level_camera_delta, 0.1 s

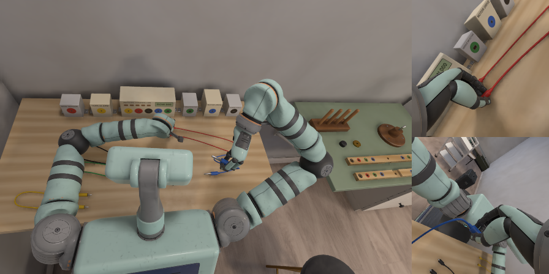R 162 546 299, -25 97 5, -19 0 -98, 9, tips 13 28 104, 18 50 105, 4 50 105. L -2 840 576, 0 100 0, -18 0 -98, 11, tips 12 -26 105, 18 -50 105, 4 -49 106. Base. Camera 1653, 16 81 56, 98 -19 0

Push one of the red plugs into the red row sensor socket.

R500500500500500500491t501522491i499486494m500491496 L500501500500500500489t501493499i500504500m500504500 B500500500
